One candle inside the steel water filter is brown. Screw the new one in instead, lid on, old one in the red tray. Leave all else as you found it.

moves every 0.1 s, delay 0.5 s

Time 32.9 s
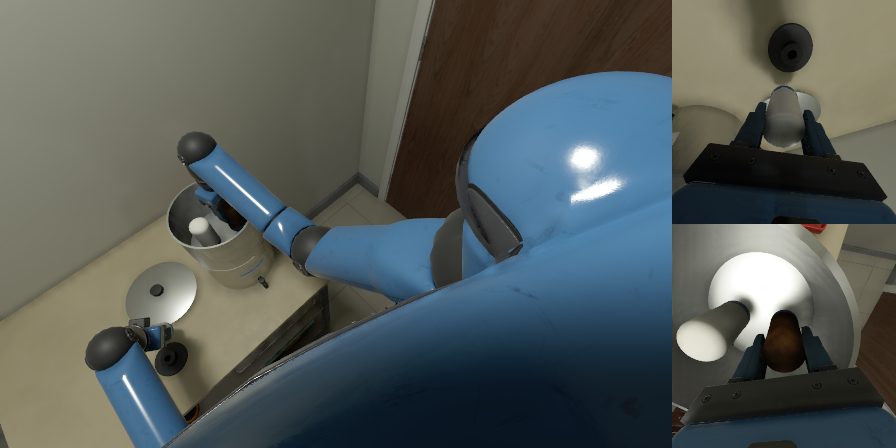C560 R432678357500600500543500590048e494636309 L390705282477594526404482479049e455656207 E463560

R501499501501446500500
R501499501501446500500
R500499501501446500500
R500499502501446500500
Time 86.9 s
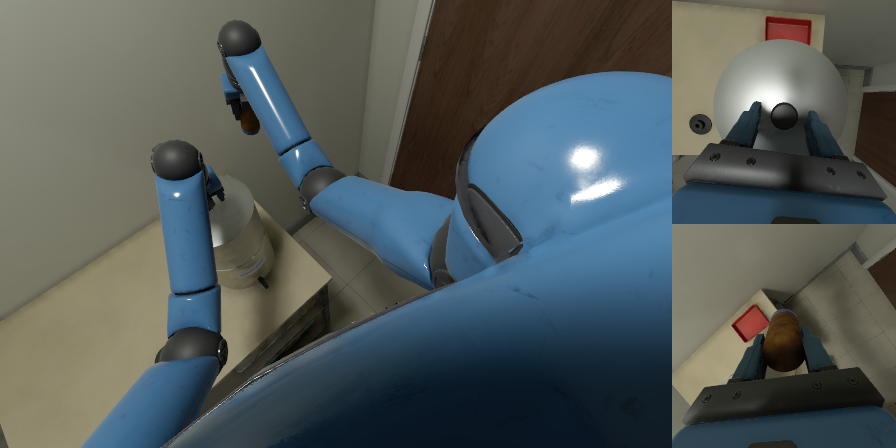C560 R445640408480594528595512528048e498621333 L425654349479594527579500561062e447637263 E463560

L454489485503491499509
L454494485502491498500
L454499485502491498507
L454505484501491498500
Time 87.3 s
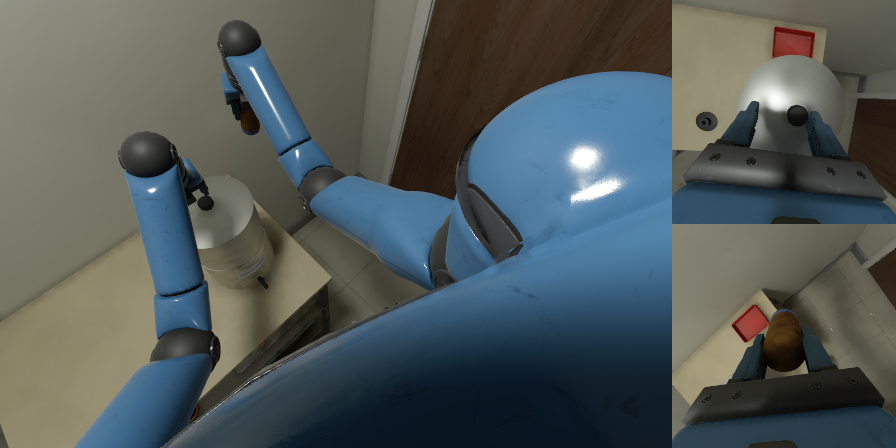C560 R445640408480594528595512528048e498621333 L414645344479593530574495567075e441637263 E463560

L454509484501492498503
L454510484500492498500
L455510484500492498500
L455508485500492497500
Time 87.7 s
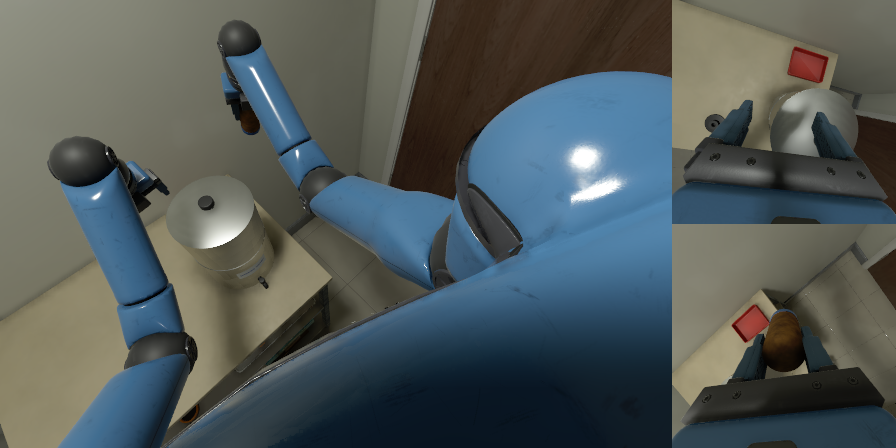C560 R445640408480594528595512528048e498621333 L394643338477592531564490576091e432636261 E463560

L455505485500492497500
L460504486500493498500
L468505489500494499500
L483502494501496499500
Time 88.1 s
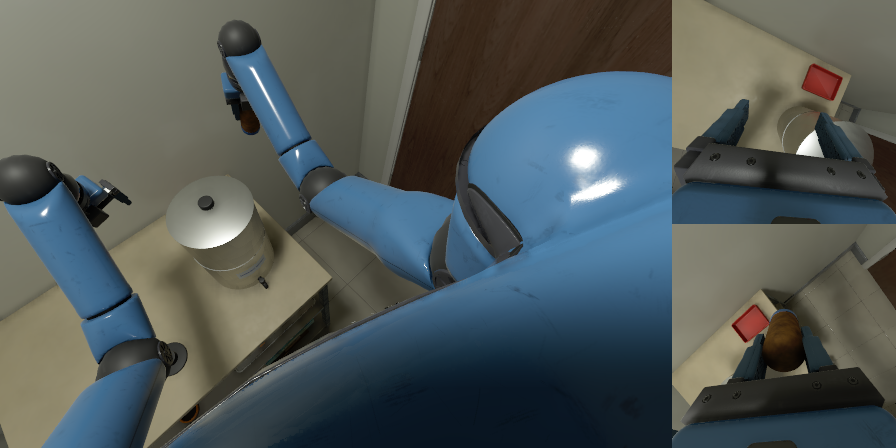C560 R445640408480594528595512528048e498621333 L373647331477593528554488584094e423635257 E463560

L496500497
L500499499
L501499500
hold
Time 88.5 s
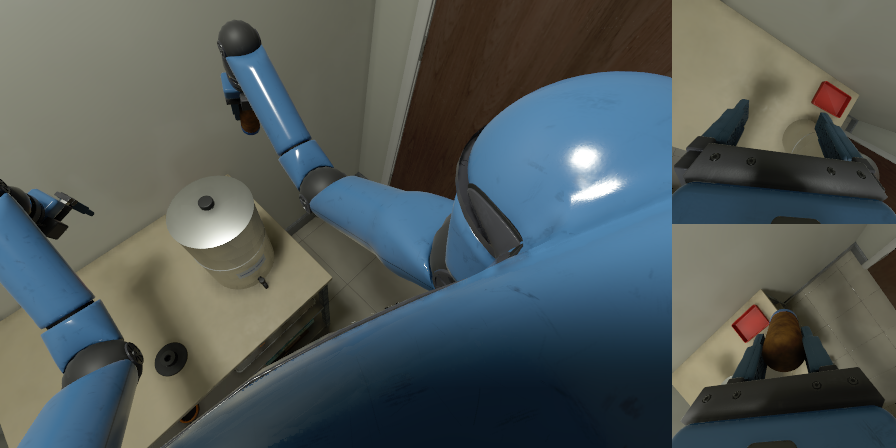C560 R445640408480594528595512528048e498621333 L356650325478594526544486589094e414632255 E463560

hold
B501496504
B503484514
B507469526
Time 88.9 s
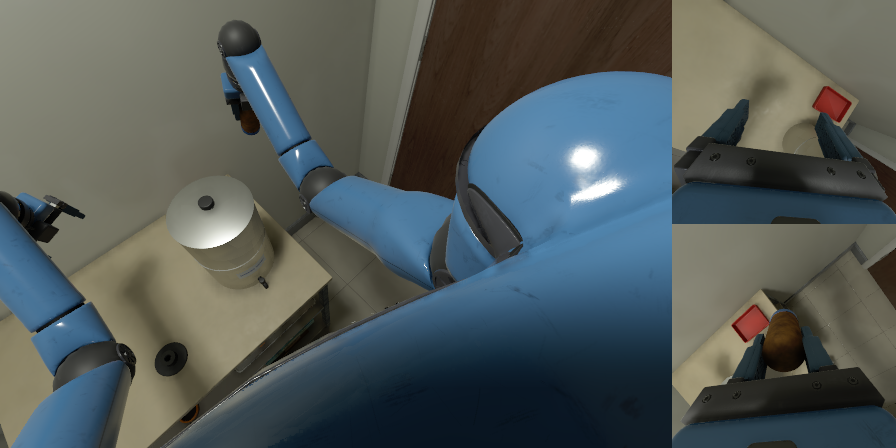C560 R445640408480594528595512528048e498621333 L354650324478594526542485589094e413632255 E463560

B510458535
B511455538
B510459535
B507470526
